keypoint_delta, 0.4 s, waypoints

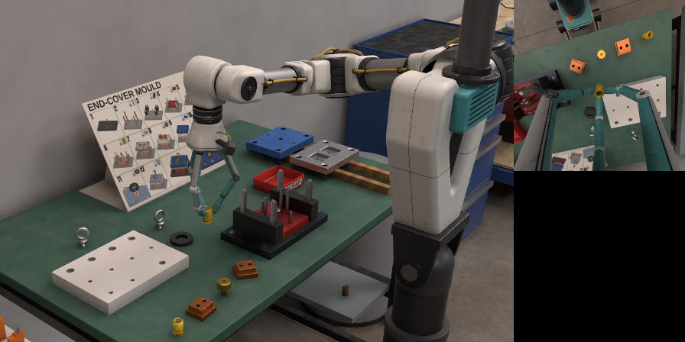R -88 712 1340, -1 100 0, -99 -1 -13, 14, tips 0 -15 199, 13 7 199, -9 5 199. Base. Camera 1735, 1 42 91, 100 -3 0

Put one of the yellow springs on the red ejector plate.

R618500621488499498515500501t500509497i487491494m513493494 B500500500
